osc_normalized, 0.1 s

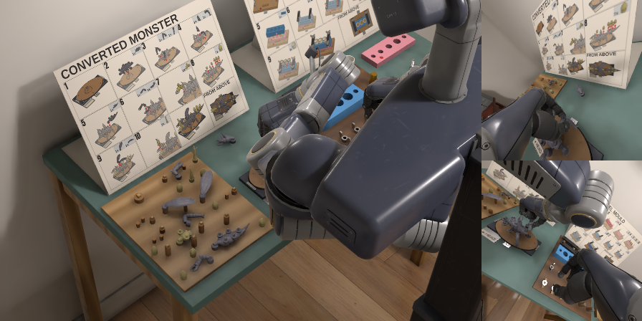R 317 -273 136, 0 0 -100, 100 0 0, 6, tips 15 32 125, 15 62 126, 6 44 74, -10 40 66, -21 39 60. L 483 -118 68, 9 4 -100, -51 -86 -8, 0, tips 15 -37 125, 16 -59 126, 7 -44 67, -10 -42 60, -21 -40 54. Base. Camera -402 787 1345, 50 -46 -73, -66 -75 1

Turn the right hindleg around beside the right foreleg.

[0.000, 0.000, 0.000, 0.000, 0.000, 0.000, 0.87, 0.000, 0.000, 0.000, 0.000, 0.000, 0.000, 0.000, 0.000, 0.000, 0.000, 0.000, 0.000, 0.000, 0.000, 0.000, -0.008, -0.001, -0.008, 0.000, 0.000, 0.000, 1.00, 0.000, 0.000, 0.000, 0.000, 0.000, 0.000, 0.000, 0.000, 0.000, 0.000, 0.000, 0.000, 0.000, 0.000, 0.000, 0.000, 0.000, 0.000]
